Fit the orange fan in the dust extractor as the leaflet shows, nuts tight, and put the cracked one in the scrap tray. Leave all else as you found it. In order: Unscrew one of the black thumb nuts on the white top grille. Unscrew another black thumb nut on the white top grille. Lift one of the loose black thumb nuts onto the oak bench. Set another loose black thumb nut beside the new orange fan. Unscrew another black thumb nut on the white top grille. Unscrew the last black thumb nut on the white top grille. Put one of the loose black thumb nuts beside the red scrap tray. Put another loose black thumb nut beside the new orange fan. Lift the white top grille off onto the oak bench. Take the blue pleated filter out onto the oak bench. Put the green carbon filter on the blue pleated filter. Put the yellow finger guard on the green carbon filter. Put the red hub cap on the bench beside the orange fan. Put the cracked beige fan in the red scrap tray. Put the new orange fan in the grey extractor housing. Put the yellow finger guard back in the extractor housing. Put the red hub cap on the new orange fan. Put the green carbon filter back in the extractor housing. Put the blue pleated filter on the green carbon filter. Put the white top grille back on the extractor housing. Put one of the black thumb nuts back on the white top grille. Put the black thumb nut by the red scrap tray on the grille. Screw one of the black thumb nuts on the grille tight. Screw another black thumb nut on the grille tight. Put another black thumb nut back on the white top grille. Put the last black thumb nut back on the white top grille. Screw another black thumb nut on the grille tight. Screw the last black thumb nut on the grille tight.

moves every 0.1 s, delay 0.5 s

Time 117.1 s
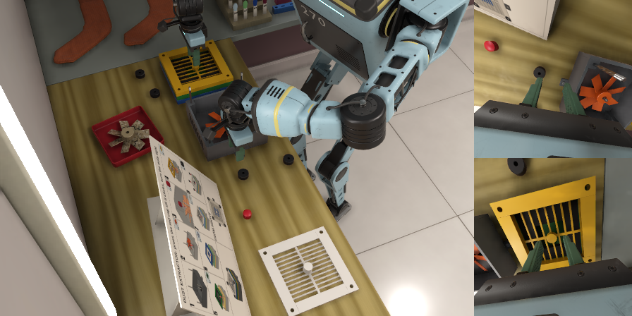C554 R474791559500600500463500593040e465727634 L509791462500600500462500592041e576718434

L507509465
L505506477
L502503489
hold
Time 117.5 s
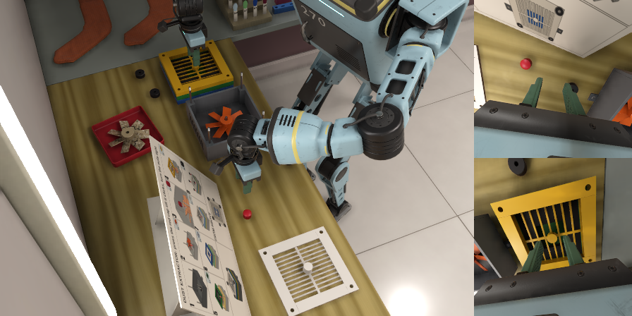C554 R474791558500600500463500593040e465727634 L514798437500600501462500592041e587722428

hold
hold
hold
R501507500 L499507500
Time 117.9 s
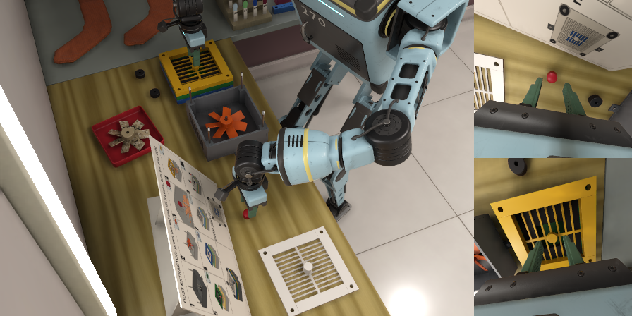C554 R474791558500600500463500593040e465727634 L516801426500600501462500592041e590724427

R502514500 L498514500
R502517500 L498517500e495506503
R501515499 L498514500
R501511499 L499510500
R500505500e499498499 L500505500
R500501500 L500501500
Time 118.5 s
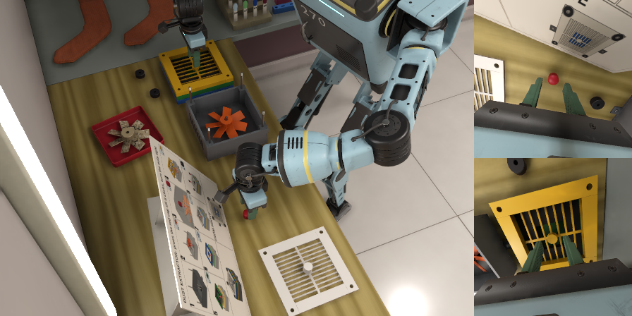C554 R474793558500600500463500593040e465727634 L516803426500600500462500592041e589725427

hold
hold
R500500500500500500460 L500500500500500500460
hold
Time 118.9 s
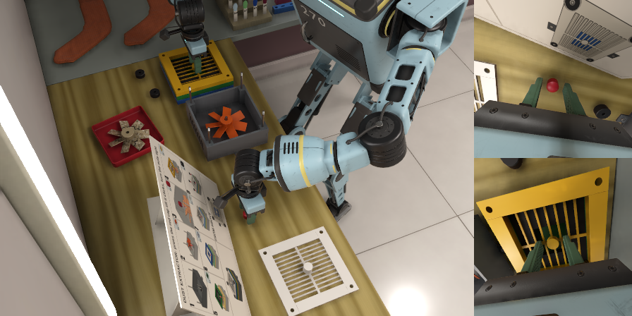C554 R474799558500600501463499593040e465730633 L516809426500600500462500592041e588727428

hold
hold
hold
hold
